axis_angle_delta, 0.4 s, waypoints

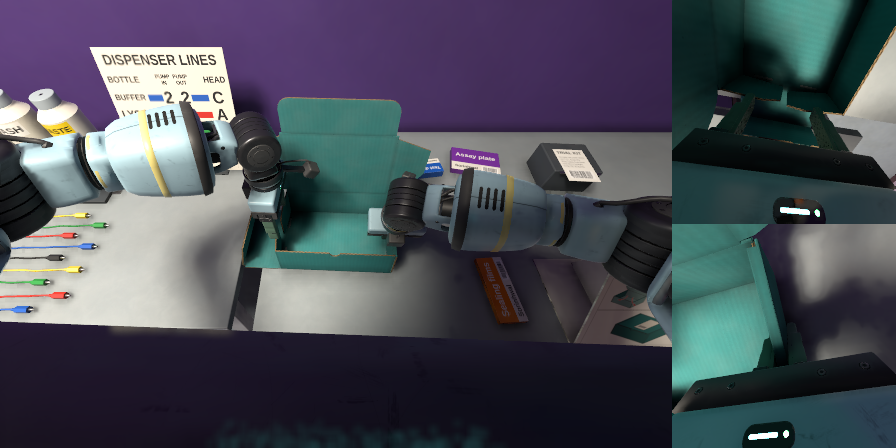R 506 -110 26, 32 -3 -95, -2 -100 2, 11. L 504 143 87, 2 0 -100, -100 2 -2, 77. Base. Head 2 56. Camera 145 1 591, 56 2 -82, 4 -100 0

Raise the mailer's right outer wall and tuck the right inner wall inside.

right position: 0.7 0.0 -0.9; rotation: -0.13 -0.99 -0.09 12.0; gripper: 2.4
left position: -0.1 0.1 -1.3; rotation: 0.43 0.88 -0.21 0.6; gripper: 7.8
base: 0.0 0.0 0.0
